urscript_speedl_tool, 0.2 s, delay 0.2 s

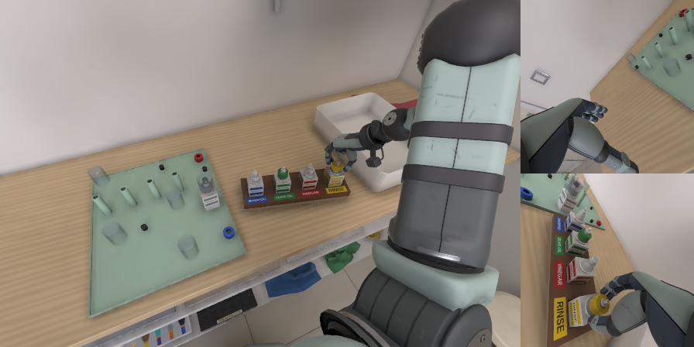R 219 494 472, 1 100 -2, -74 2 68, 35, tips 13 15 104, 20 63 105, 5 63 105, -8 34 55. L -494 394 83, 0 100 0, 54 0 -84, 81, tips 13 10 103, 18 -89 104, 3 -89 105, -11 -90 102. Base. Head -33 48. Camera 598, 0 75 66, 100 0 0

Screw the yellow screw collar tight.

speedl(in_tool([0.007, 0.004, 0.004, -0.01, -0.01, -1.99]), a=5) # right
rq_move(143) # right
set_thumb([0.000, 0.000, 0.000]) # right
set_index([0.000, 0.000, 0.000]) # right
set_middle([0.000, 0.000, 0.000]) # right
set_ring([0.000, 0.000, 0.000]) # right
speedl(in_tool([0.000, 0.000, 0.000, 0.00, 0.00, 0.00]), a=5) # left
rq_move(0) # left
set_thumb([0.000, 0.000, 0.000]) # left
set_index([0.000, 0.000, 0.000]) # left
set_middle([0.000, 0.000, 0.000]) # left
set_ring([0.000, 0.000, 0.000]) # left
set_base([0.000, 0.000, 0.00])
set_head([0.00, 0.00])
